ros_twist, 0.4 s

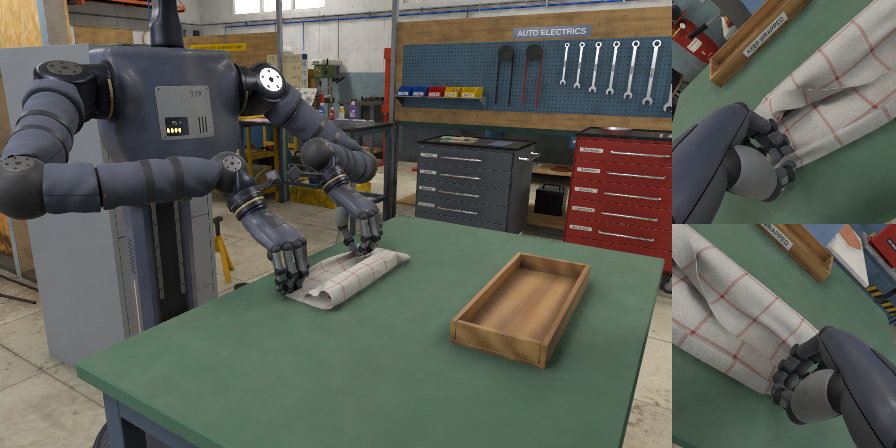R 517 -7 873, 5 2 -100, 95 31 6, 0, tips 17 43 121, 21 57 124, 4 59 124, -13 58 122, -28 59 110. L 455 207 872, 6 1 -100, -97 -23 -6, 3, tips 16 -42 121, 21 -58 124, 4 -61 124, -12 -59 121, -28 -61 109. Base. Camera 1229 -480 1227, -74 61 -28, 63 77 0

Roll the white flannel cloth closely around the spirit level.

right_twist: {linear: {x: 0.000, y: 0.001, z: 0.001}, angular: {x: 0.00, y: 0.00, z: 0.00}}
right_gripper: {position: 0.000}
right_thumb: {thumb_x: 0.000, thumb_y: 0.017, thumb_z: -0.004}
right_index: {index_x: 0.000, index_y: -0.010, index_z: -0.001}
right_middle: {middle_x: 0.000, middle_y: -0.007, middle_z: -0.002}
right_ring: {ring_x: 0.000, ring_y: -0.009, ring_z: 0.000}
right_little: {little_x: 0.000, little_y: -0.005, little_z: 0.000}
left_twist: {linear: {x: 0.001, y: -0.001, z: 0.004}, angular: {x: 0.00, y: 0.00, z: 0.00}}
left_gripper: {position: 0.000}
left_thumb: {thumb_x: 0.000, thumb_y: -0.015, thumb_z: -0.005}
left_index: {index_x: 0.000, index_y: 0.011, index_z: -0.003}
left_middle: {middle_x: 0.000, middle_y: 0.009, middle_z: -0.001}
left_ring: {ring_x: 0.000, ring_y: 0.003, ring_z: 0.000}
left_little: {little_x: 0.002, little_y: 0.004, little_z: 0.000}
cmd_vel: {linear: {x: 0.000, y: 0.000}, angular: {z: 0.000}}
